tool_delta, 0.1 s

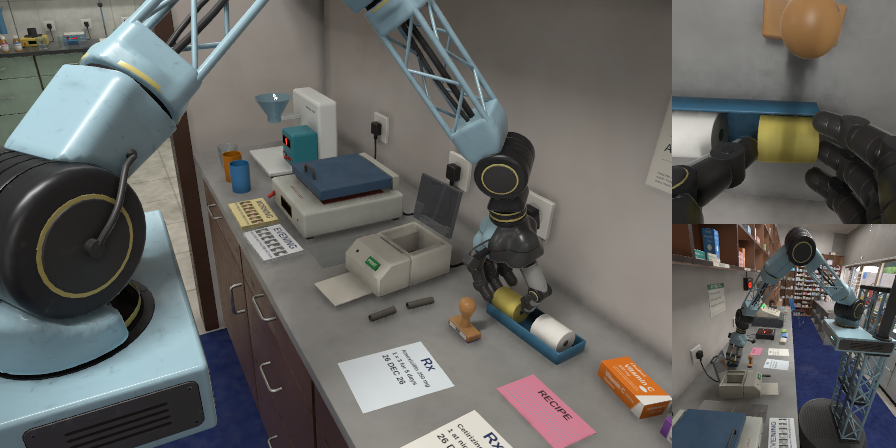R 324 555 771, 23 97 12, -47 0 88, 51, tips 0 -35 175, 30 34 177, 0 40 179, -30 33 177. Camera 613, -1 46 89, 100 1 0

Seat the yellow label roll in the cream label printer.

R500502470500500500485t500511497i500495499m500485497r500496499
